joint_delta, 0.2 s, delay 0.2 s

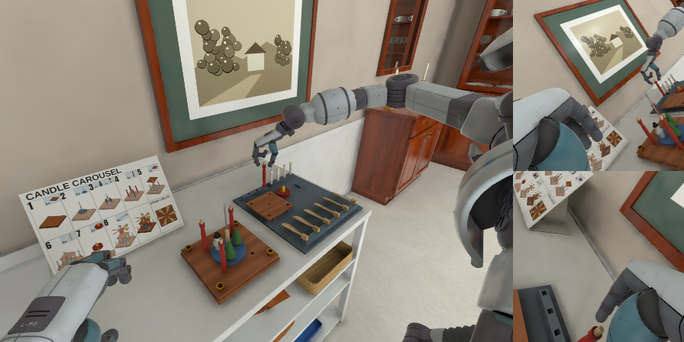R joints 121 46 -106 91 78 -40 23, 857 -175 153, 3 2 -100, 87 50 4, 19, tips 21 31 153, 23 86 154, 9 54 93. L joints 28 50 43 99 104 -89 -46, 560 600 295, 37 -35 -86, -61 60 -51, 62, tips 22 -17 153, 30 -99 154, 6 -99 154. Torso joints 448. Camera 224 640 664, 56 -68 -47, -77 -63 -2

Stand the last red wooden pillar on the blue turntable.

R495500500499495504502494t500506500i501495500m500500500 L500500500500500500500501t500500500i500500500m500500500
